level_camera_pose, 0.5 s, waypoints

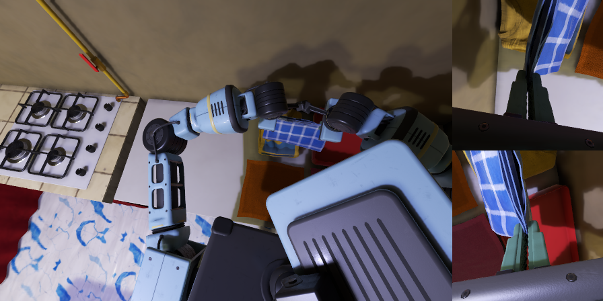R 245 620 308, 8 94 34, 22 -35 91, 5. L 78 620 351, 9 94 33, -23 34 -91, 4. Base. Camera 898, -10 93 35, 99 11 0
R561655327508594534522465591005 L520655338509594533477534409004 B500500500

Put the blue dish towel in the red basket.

R561655327508594533522466591004 L520655338508594533477534409004 B500500373
